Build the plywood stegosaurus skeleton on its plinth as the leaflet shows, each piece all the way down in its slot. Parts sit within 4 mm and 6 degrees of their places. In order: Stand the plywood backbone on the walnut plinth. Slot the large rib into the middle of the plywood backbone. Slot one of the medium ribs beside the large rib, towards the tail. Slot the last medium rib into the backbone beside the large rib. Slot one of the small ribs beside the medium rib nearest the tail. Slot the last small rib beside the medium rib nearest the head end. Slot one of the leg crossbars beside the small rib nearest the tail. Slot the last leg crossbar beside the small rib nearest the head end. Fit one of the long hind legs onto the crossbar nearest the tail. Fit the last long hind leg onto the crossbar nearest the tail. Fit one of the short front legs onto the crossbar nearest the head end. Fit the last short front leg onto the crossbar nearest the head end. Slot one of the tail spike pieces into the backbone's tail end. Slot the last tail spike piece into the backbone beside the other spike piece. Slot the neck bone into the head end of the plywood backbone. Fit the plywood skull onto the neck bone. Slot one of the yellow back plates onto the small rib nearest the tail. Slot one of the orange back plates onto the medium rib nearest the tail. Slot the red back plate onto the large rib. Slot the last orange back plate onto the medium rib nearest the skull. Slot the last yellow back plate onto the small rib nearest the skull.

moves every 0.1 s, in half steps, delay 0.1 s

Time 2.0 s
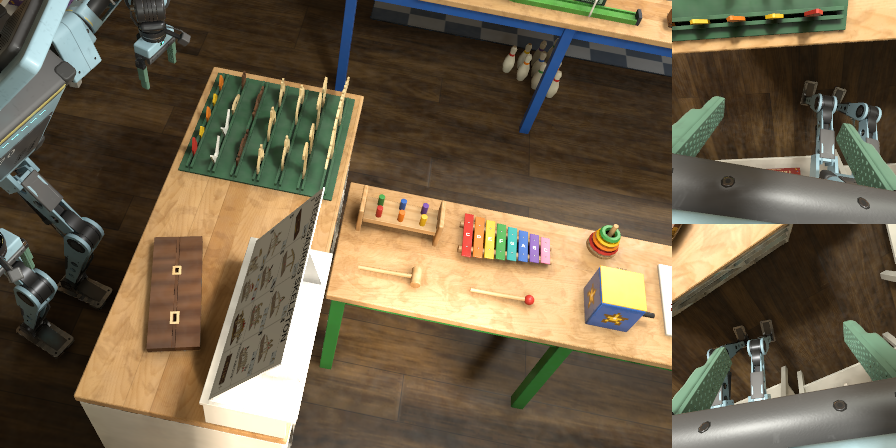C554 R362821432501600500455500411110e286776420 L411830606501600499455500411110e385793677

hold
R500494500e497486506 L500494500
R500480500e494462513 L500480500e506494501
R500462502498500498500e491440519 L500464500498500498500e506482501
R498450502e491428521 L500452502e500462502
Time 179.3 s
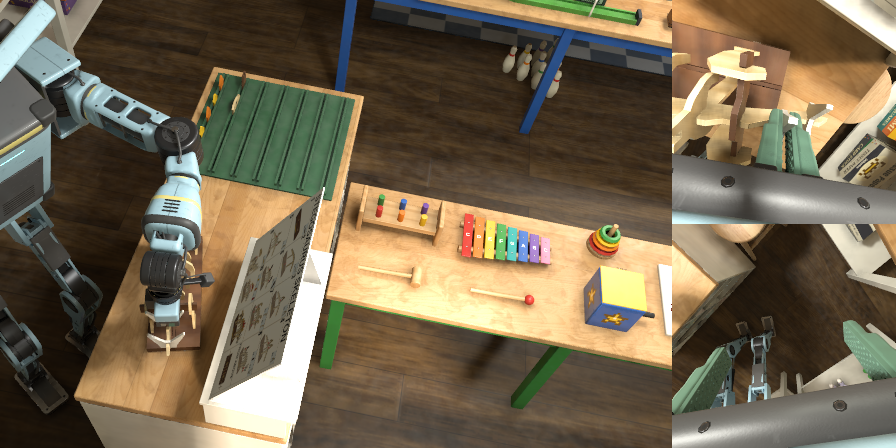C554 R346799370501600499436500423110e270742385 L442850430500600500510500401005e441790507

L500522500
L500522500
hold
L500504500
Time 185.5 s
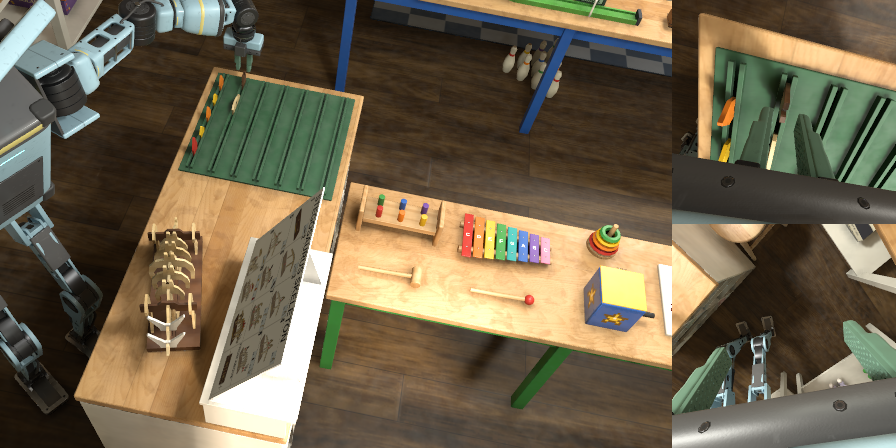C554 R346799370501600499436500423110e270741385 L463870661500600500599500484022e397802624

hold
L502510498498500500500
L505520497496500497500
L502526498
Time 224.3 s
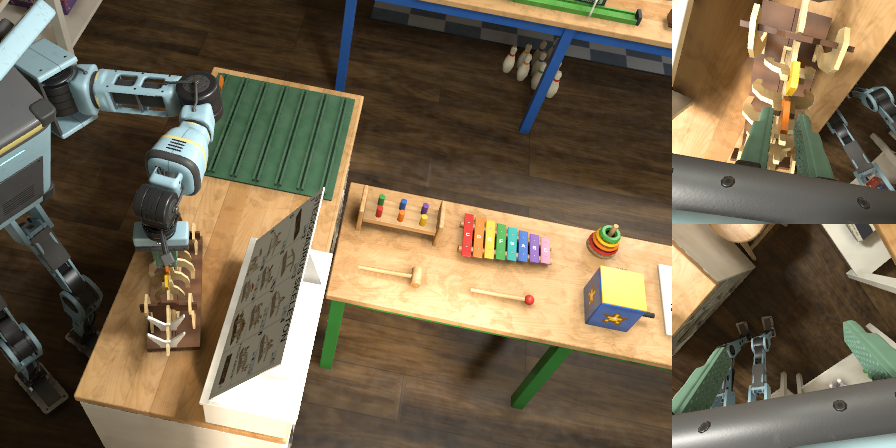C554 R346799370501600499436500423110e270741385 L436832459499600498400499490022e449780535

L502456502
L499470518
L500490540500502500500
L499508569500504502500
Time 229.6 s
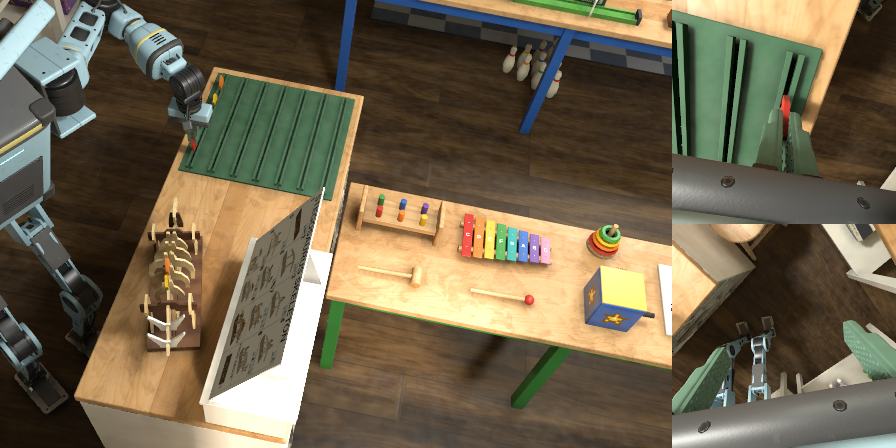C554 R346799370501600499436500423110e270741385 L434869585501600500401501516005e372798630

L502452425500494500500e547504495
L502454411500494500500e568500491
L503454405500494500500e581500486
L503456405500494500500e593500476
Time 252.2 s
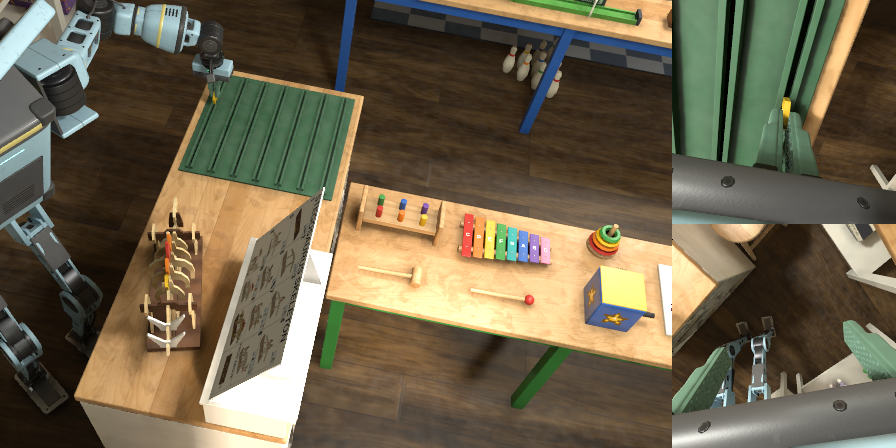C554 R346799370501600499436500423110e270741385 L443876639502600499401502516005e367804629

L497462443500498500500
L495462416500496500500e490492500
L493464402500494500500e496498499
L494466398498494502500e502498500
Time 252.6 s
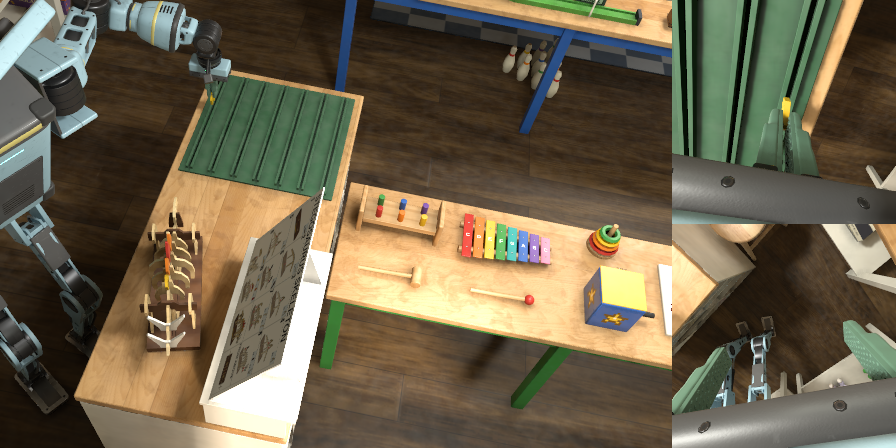C554 R346799370501600499436500423110e270742385 L442868625502600500401502514005e365801629

L494468398498494502500e510494502
L494468396e520494501
L494468396500496500500e528496500
L494468398500494500500e536494500
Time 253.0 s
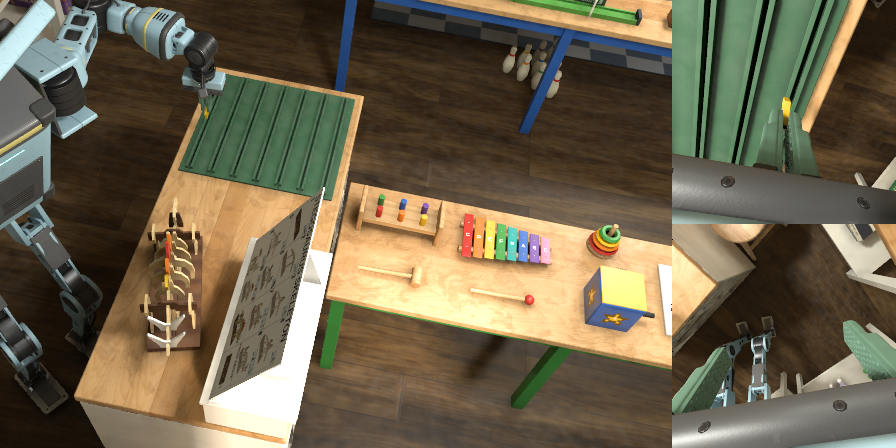C554 R346799370501600499436500423110e270741385 L440860603501600500401501511005e369800630

L494468398498494500500e545498497
L494468398498494502500e560498493
L496468398e570494491
L496468398500496500500e579492486
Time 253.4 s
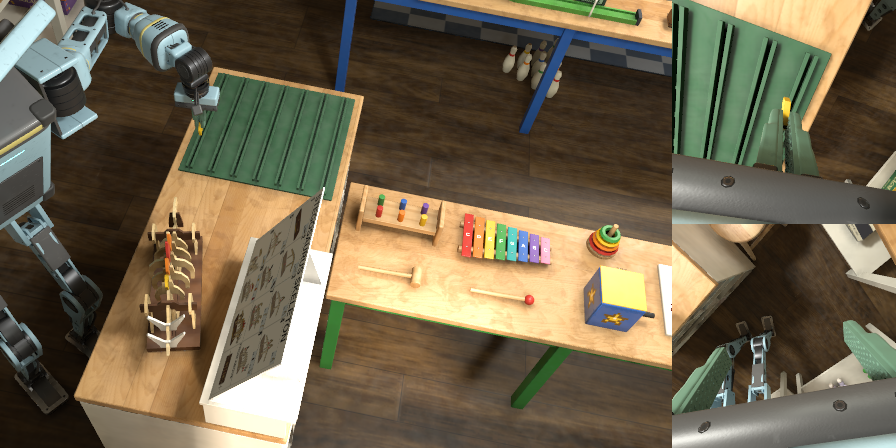C554 R346799370501600499436500423110e270741385 L439853580501600500400501506005e381799628

L494470398500494500500e586494479
L494468398500494502500e596494471
L494468398500494502500
L494468398498494500500
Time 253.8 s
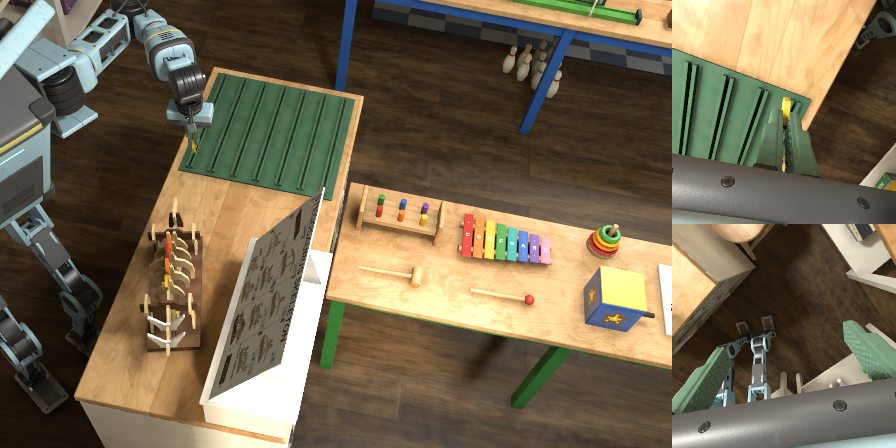C554 R346799370501600499436500423110e270741385 L438846557501600500400501502005e402797622

L494470398498496500500
L494468398500496500500
L494468398500494502500
L496468398500494502500
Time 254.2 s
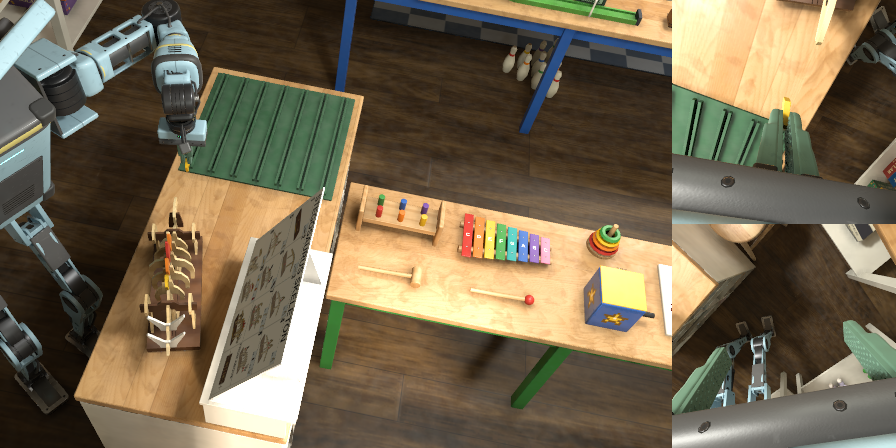C554 R346799370501600499436500423110e270741385 L437839535501600501400501499005e424791607

L496470398500494500500
L494470398498494500500
L494468398498496500500e560468400
L496468400500496500500e550464399
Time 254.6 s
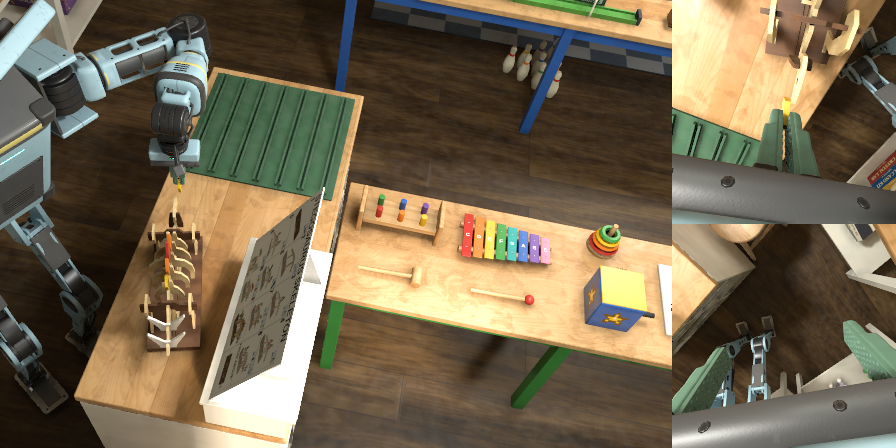C554 R346799370501600499436500423110e270742385 L435832512500600500400500494005e441785585

L495468404500494500500e538464401
L496470410
L497480429498496500500
L496494449
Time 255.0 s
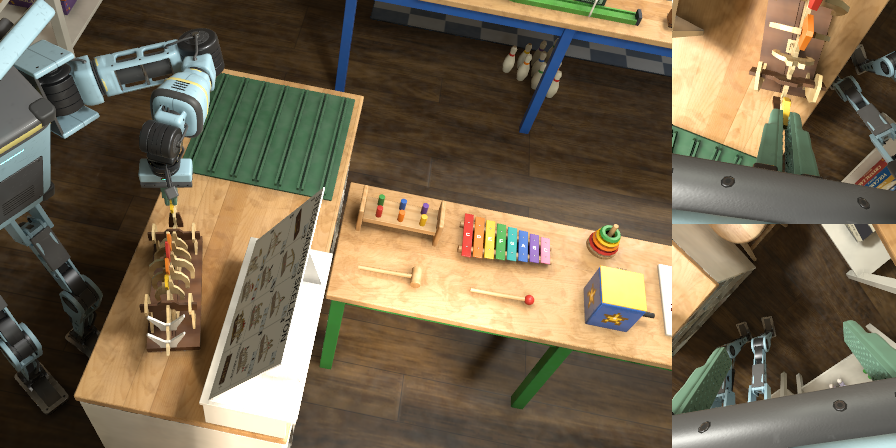C554 R346799370501600499436500423110e270741385 L434825492500600501400500491005e447779565

L498510471
L500530488
L500536498
L500530500
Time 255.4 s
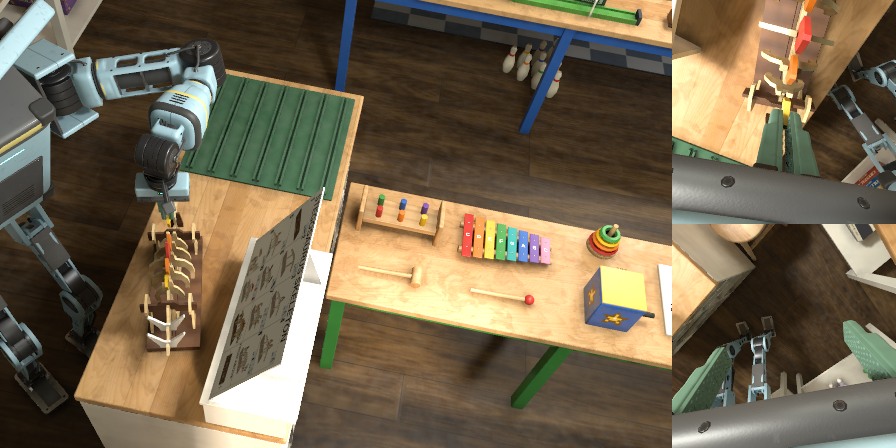C554 R346799370501600499436500423110e270741385 L434829486500600500401500490005e448781561

L500518500
hold
hold
hold
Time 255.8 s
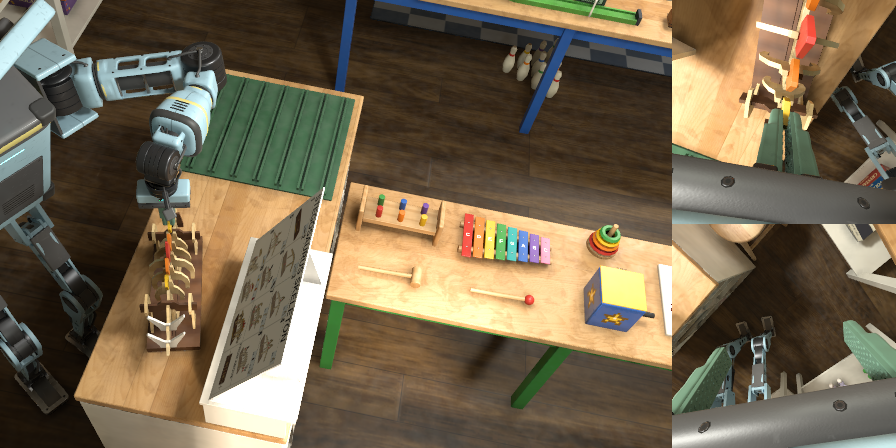C554 R346799370501600499436500423110e270741385 L434832486500600500400500490005e448782561

L500504500
L500510500
L500518500
L500524500
L500526500
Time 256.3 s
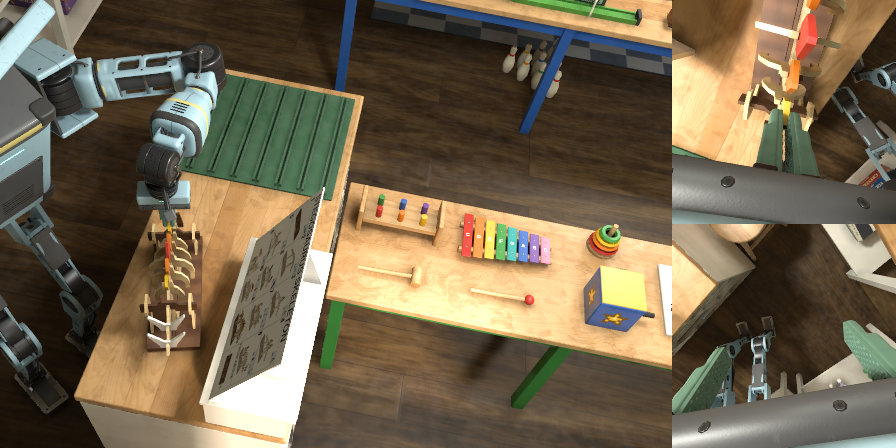C554 R346799370501600499436500423110e270741385 L434835486500600500400500490005e449783561

L500524500
L500524500
L498524502
L500514500
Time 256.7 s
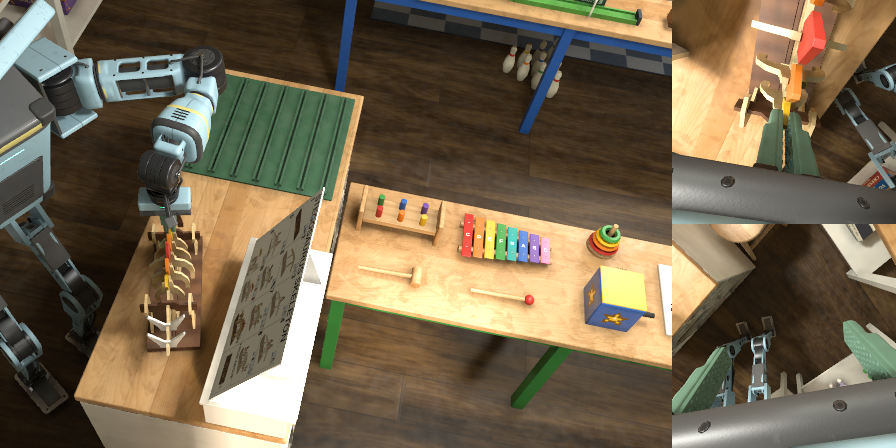C554 R346799370501600499436500423110e270741385 L434840486500600500401500490005e449786561

L500504500
hold
hold
L500502500500500500517
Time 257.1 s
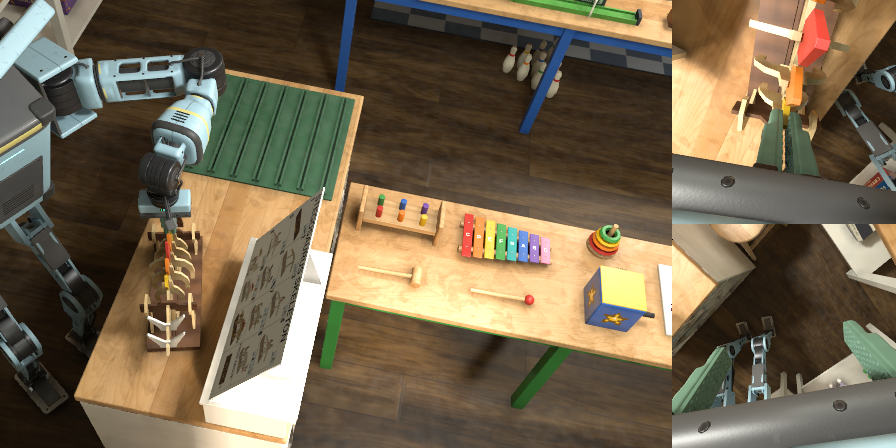C554 R346799370501600499436500423110e270741385 L434841486500600500401500490005e449786561

hold
hold
hold
L500496500
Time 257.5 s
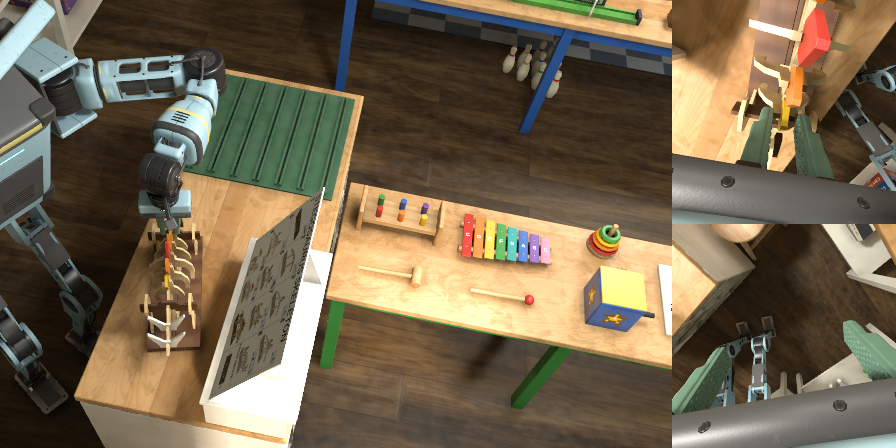C554 R346799370501600499436500423110e270741385 L434842486500600500401500490022e449786561

L500478500e498482498
L500454500
L502432500
L502420500500500500540
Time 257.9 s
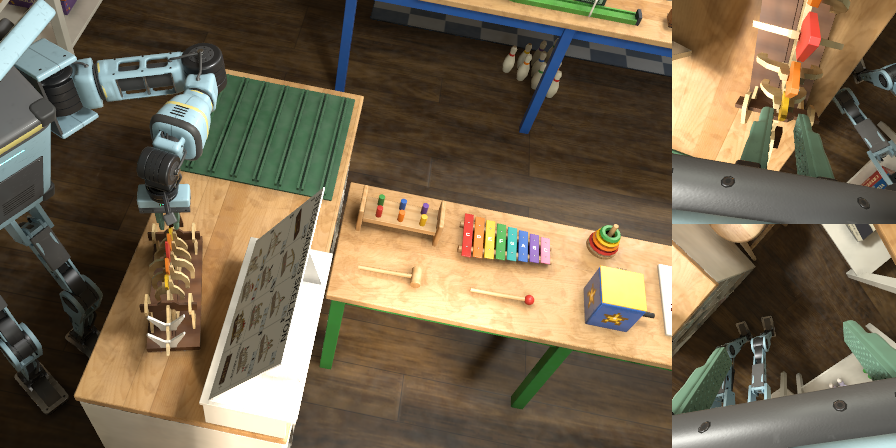C554 R346799370501600499436500423110e270741385 L434832486500600500400500490022e448781561

L500420498500498500540
L496428497502494500540
L491446494502488500540
L485466494500480500540
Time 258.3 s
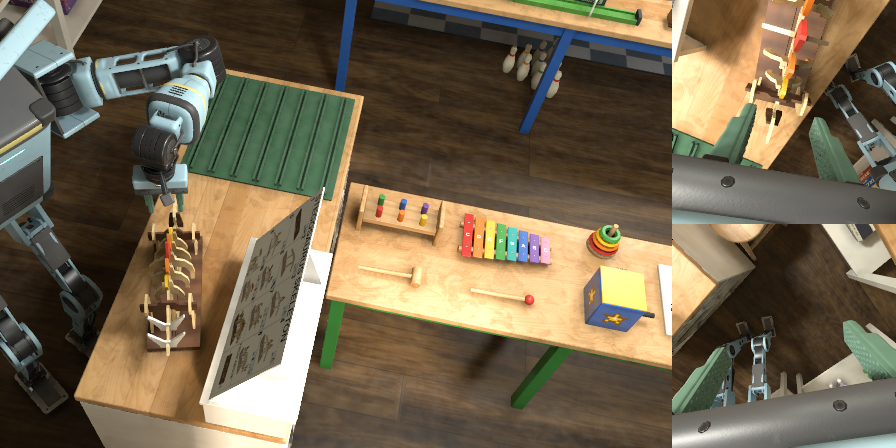C554 R346799370501600499436500423110e270741385 L433817486500600500401500485068e448775560

L481480493500474500540e497478491
L477488492500472500528
L477490492500470500500
L477490492500468500500
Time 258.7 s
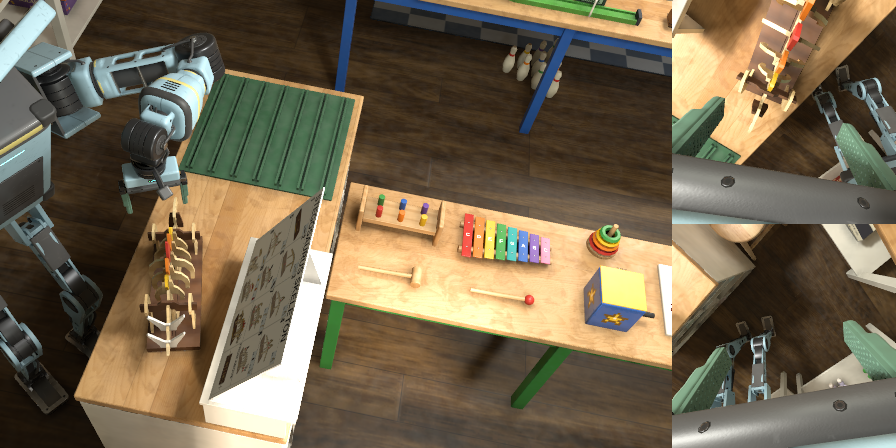C554 R346799370501600499436500423110e270742385 L428814484500600500406500465110e447772557

L477490492500470500500
L475490490500470500500
L477490490500470500500
L477490492500470500500
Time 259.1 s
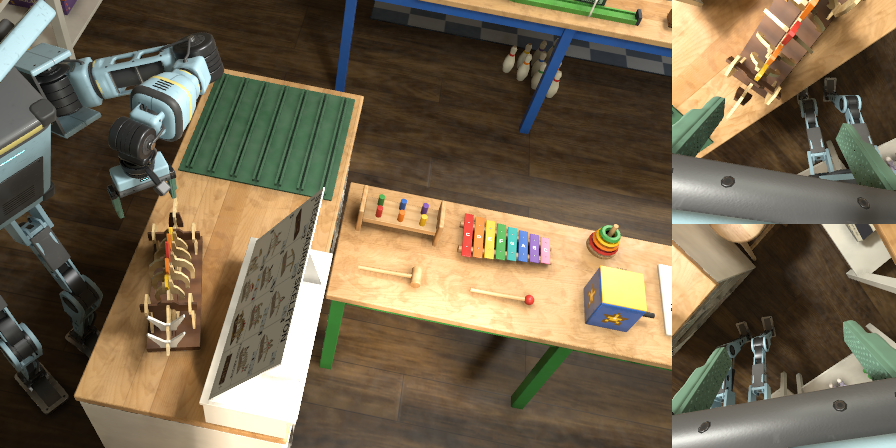C554 R346799370501600499436500423110e270742385 L423811482500600500417500444110e447769554

L477492492500470500500
L477492492500470500500
L475490492500470500500
L475490492500468500500e492474489
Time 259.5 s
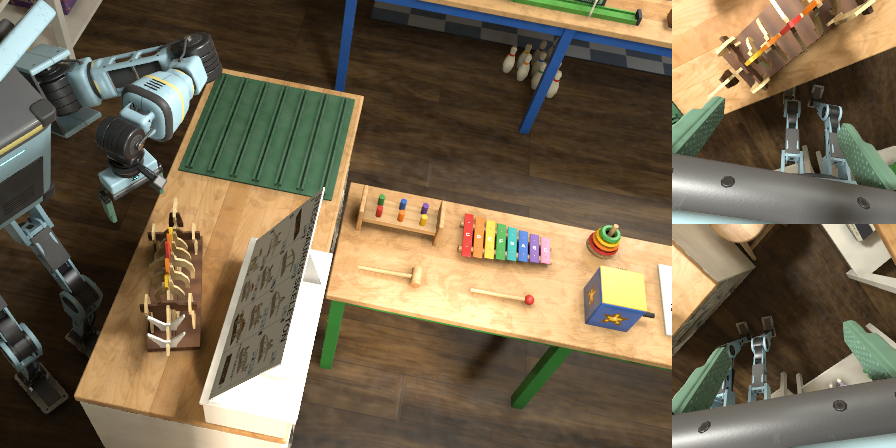C554 R346799370501600499436500423110e270742385 L418809480500600500432500426110e446766551

L477490490500468498500e492474487
L477488490500470498500
L477490492500470500500
L477492492500470500500
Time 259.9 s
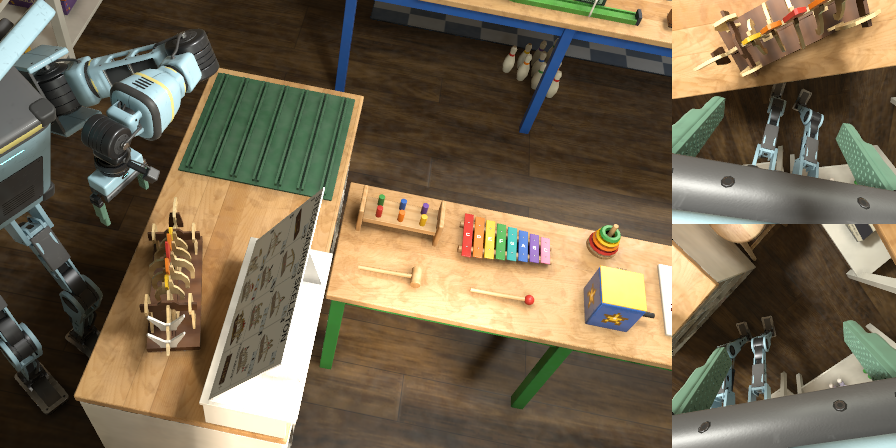C554 R346799370501600499436500423110e270741385 L412807478500600500452500412110e444761547

L477490492498470500500
L477490490498470500500
L477490490500472500500
L479492493500474500500
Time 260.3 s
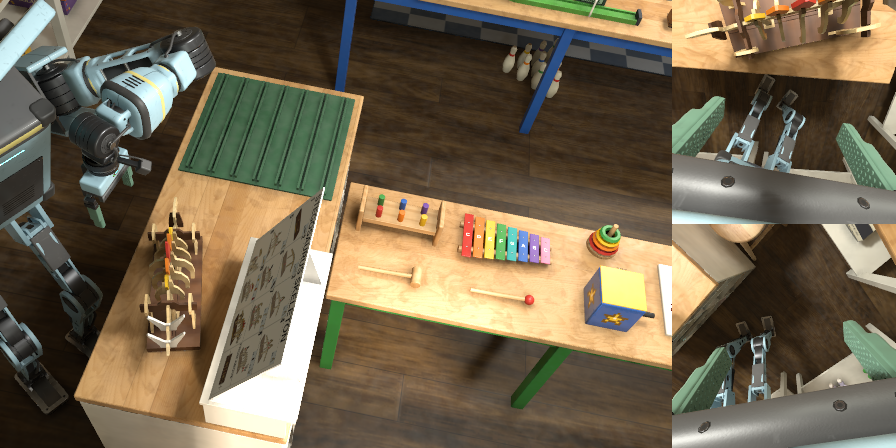C554 R346799370501600499436500423110e270741385 L407805476500600500473500404110e443757544

L485494496500480500500
L490496496500486500500
hold
hold
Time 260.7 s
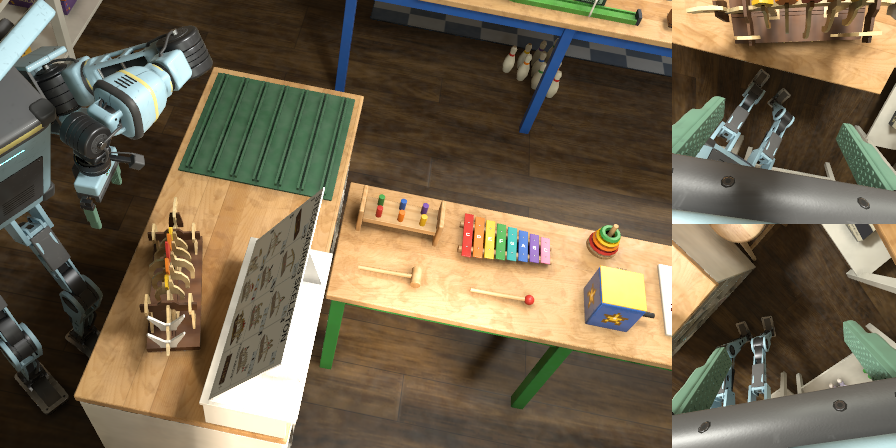C554 R346799370501600499436500423110e270741385 L405804476500600500484500401110e442755542

hold
L500486500500500502460
L500476498500502500460
L503486494500508500460
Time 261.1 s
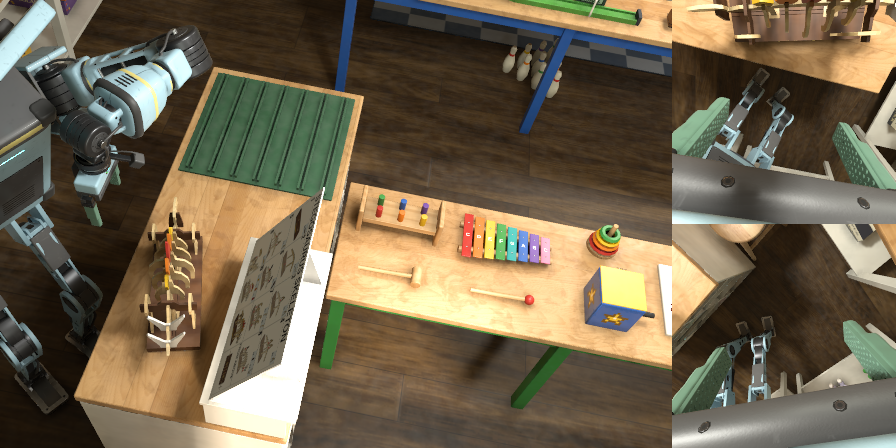C554 R346799370501600499436500423110e270741385 L405801475500600500483500401087e441754542

L506504491500512500460e499500494
L510516487500516500460
L510520485500518500464
L511524483500520500500
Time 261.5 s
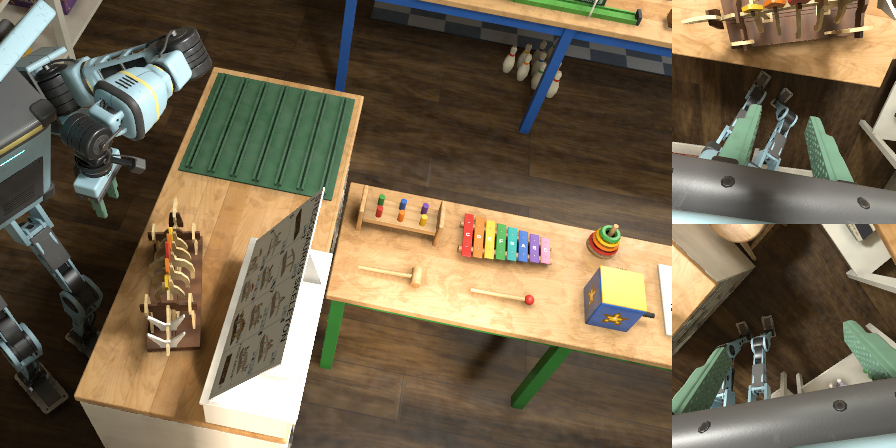C554 R346799370501600499436500423110e270742385 L407804473500600500472500404030e442756541

L511530481500522500500
L514534478500526500500
L516538474500530500500
L517540472500534500500
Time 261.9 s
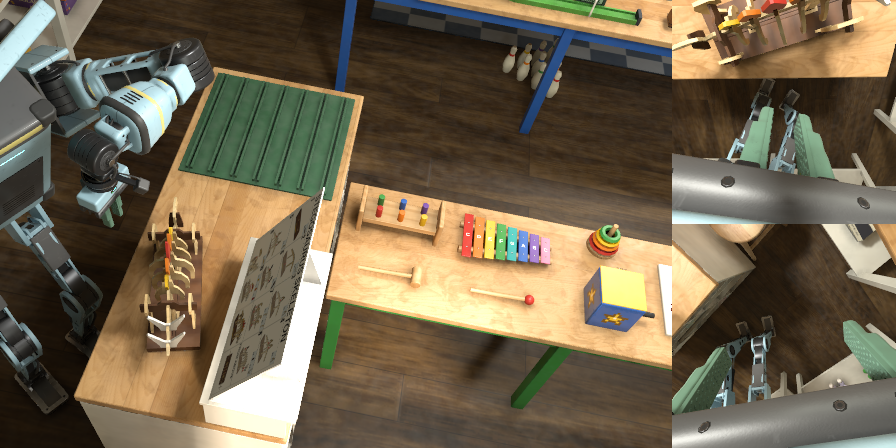C554 R346799370501600499436500423110e270742385 L410811468500600500454500411022e444761536

L517538470500536500500
L519536471500536500500
L519538471500536500500e505522483
L519536471500536500500e503518482
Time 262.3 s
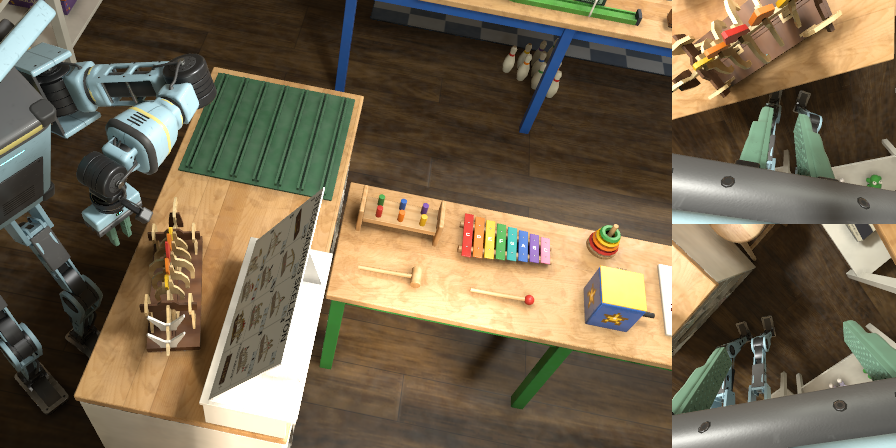C554 R346799370501600499436500423110e270741385 L414819461500600500431500427022e445767531

L519534469500536500500
L519536471500534500500
L519532471498534500500
L519532471500536500500
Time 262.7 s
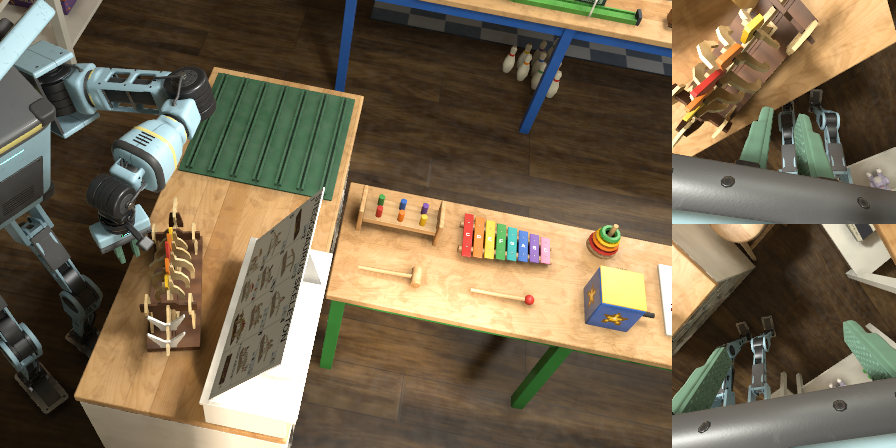C554 R346799370501600499436500423110e270741385 L418827455500600500415500448022e446772526

L519532471500536500500
L517530470500536500500
L517526470500534500500
L516524474500530500500
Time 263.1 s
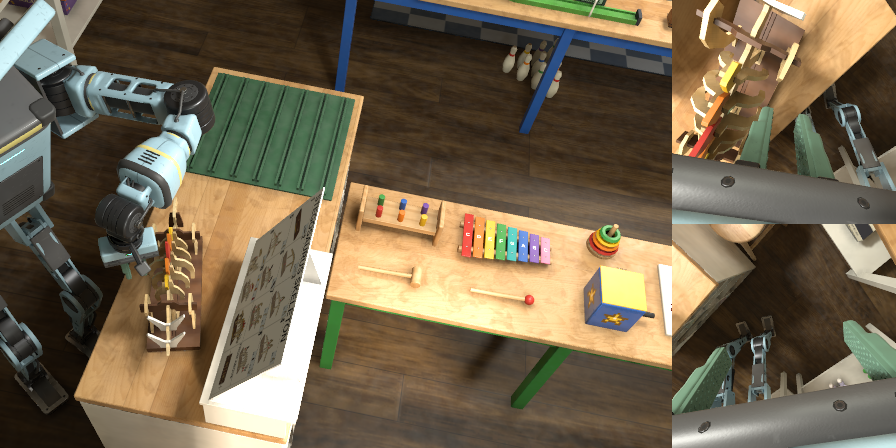C554 R346799370501600499436500423110e270741385 L422833448500600501404500473022e445777521

L514522478498526500500
L511522481498522500500
L508524487500516500500
L505526495500508500500e499506494
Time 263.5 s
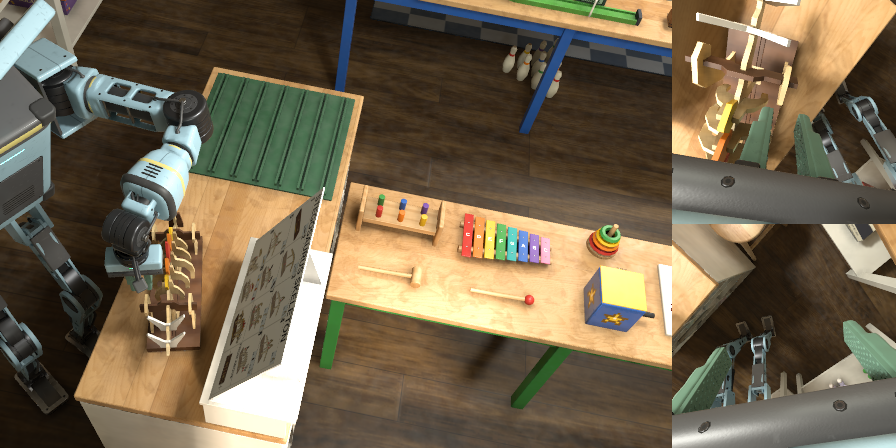C554 R346799370501600499436500423110e270741385 L425838444500600500401500490022e445781518

L500524498
L500514500
hold
hold
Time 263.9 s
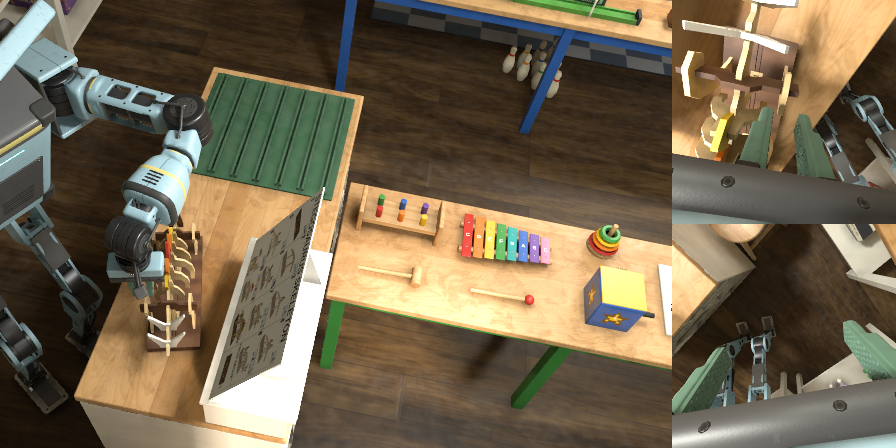C554 R346799370501600499436500423110e270741385 L425842444500600500400500490022e445782518

hold
L502512498
L505526497
L502534498
L500534500
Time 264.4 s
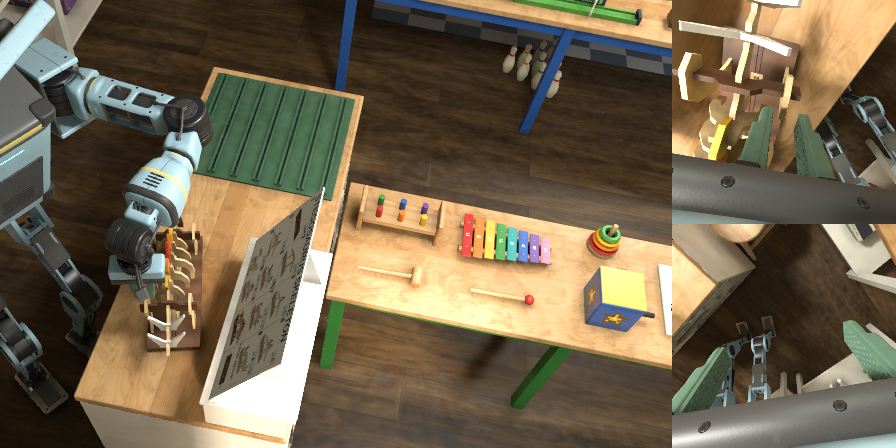C554 R346799370501600499436500423110e270741385 L426845444500600500400500490022e445784517

L500532500
L500526500
L498516500
hold
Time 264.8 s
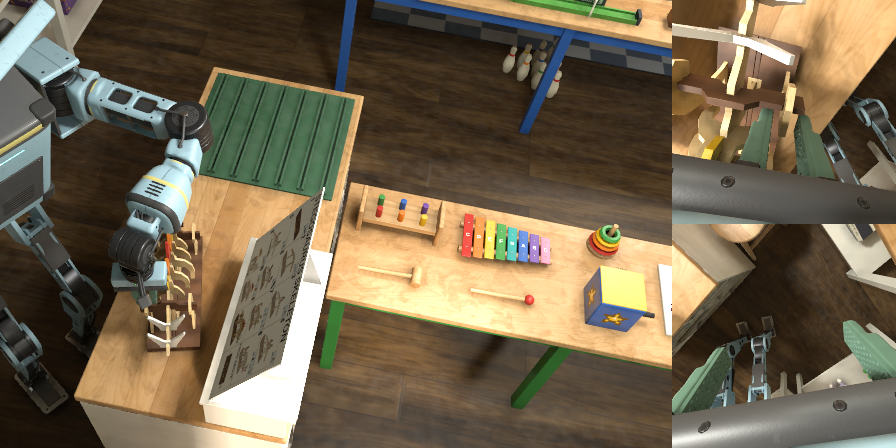C554 R346799370501600499436500423110e270741385 L426852444500600500400500490022e445788517

hold
L500498500500500500478
hold
hold
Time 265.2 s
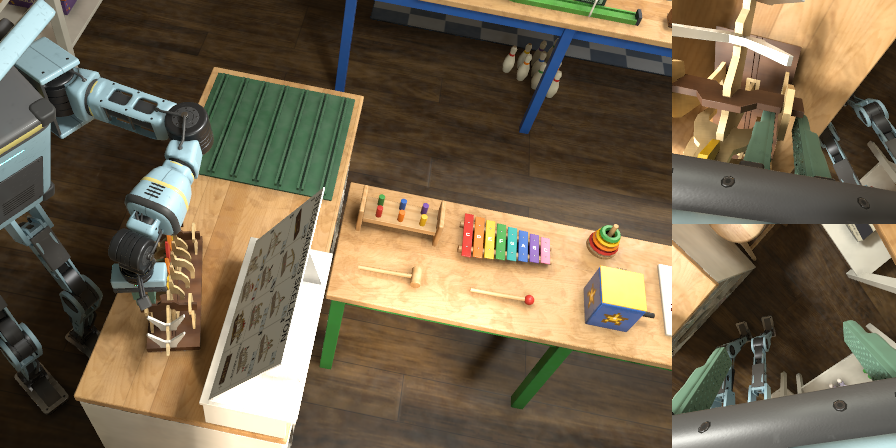C554 R346799370501600499436500423110e270741385 L425852444500600500400500490006e445787517

hold
hold
hold
L502500500502500500500
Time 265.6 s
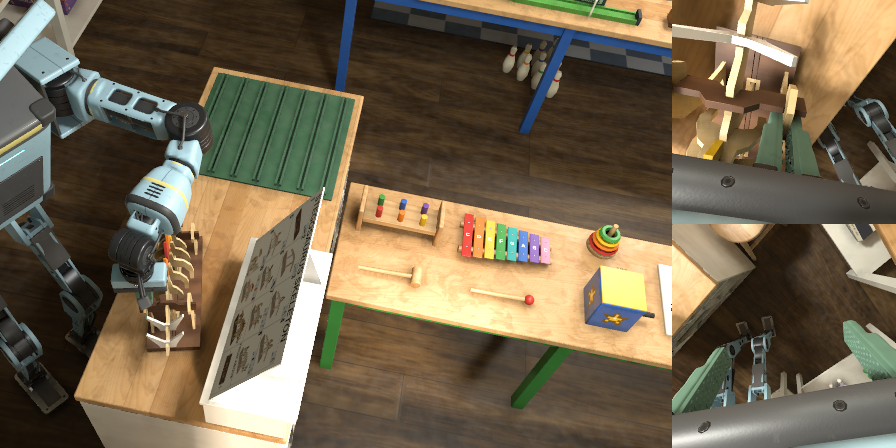C554 R346799370501600499436500423110e270741385 L425852443500600500400500490005e445787517

hold
L500502500504500501500
hold
hold
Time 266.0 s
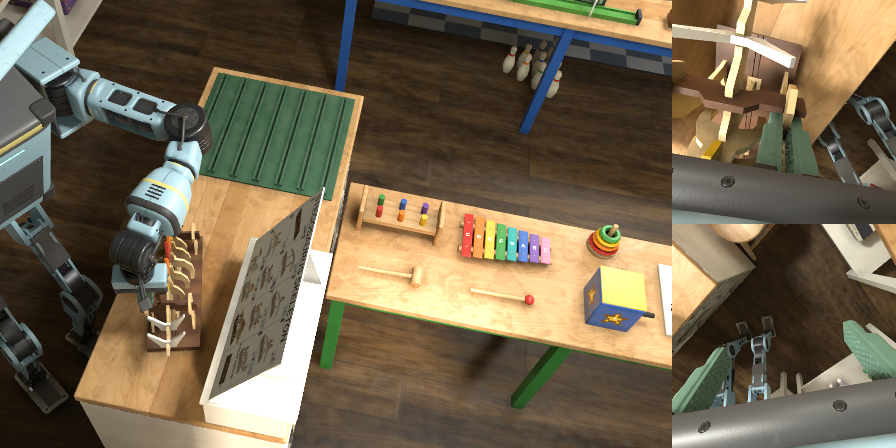C554 R346799370501600499436500423110e270741385 L426852444500600502400500490005e445788516

hold
L500500500502500500517
hold
hold
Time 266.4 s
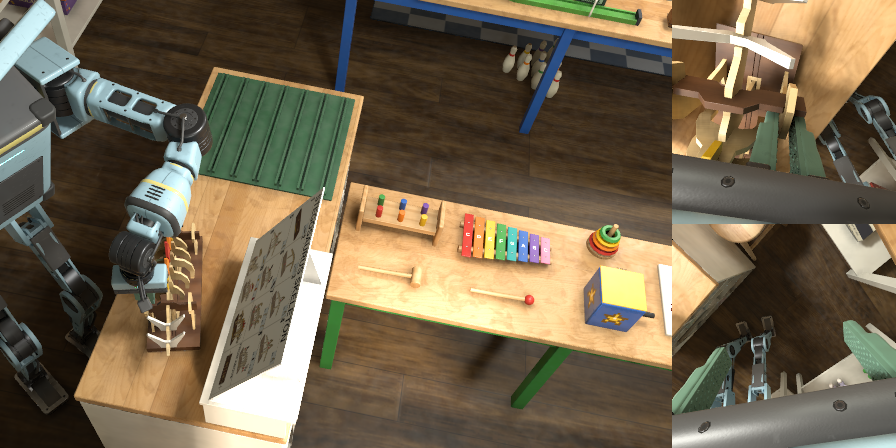C554 R346799370501600499436500423110e270741385 L426852443500600503400500490022e444788516

hold
L500488500
L500466500
L500442500e499466506
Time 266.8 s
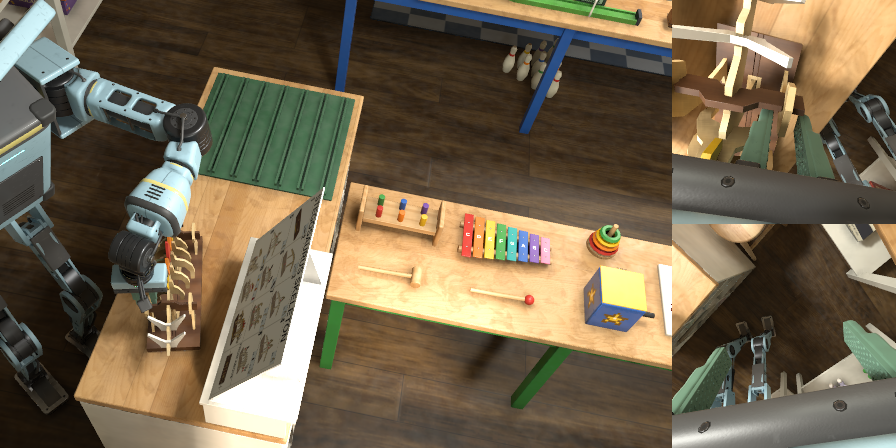C554 R346799370501600499436500423110e270741385 L426849443500600503400500490022e444786516

L500424500e497456506
L500414498e494454501
L500410498
L500414500500500500540
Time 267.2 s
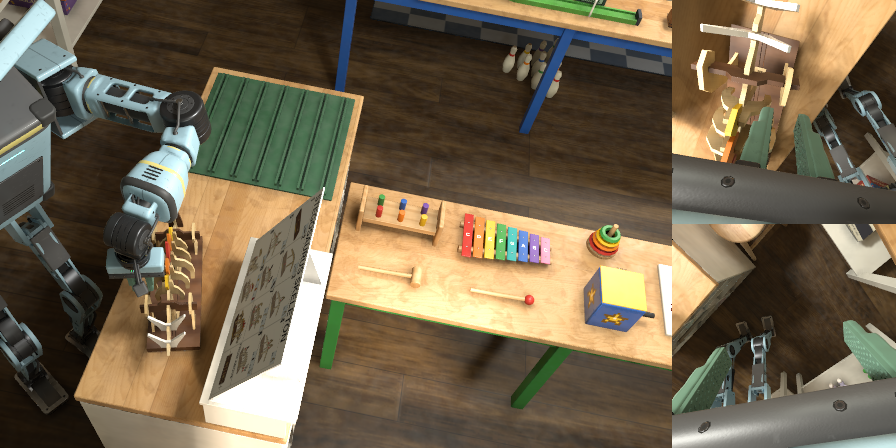C554 R346799370501600499436500423110e270741385 L425831443500600503400500490022e443776517

L500420502500498500540
L497436506500492500540
L492456513500484500540
L487474518500478500540
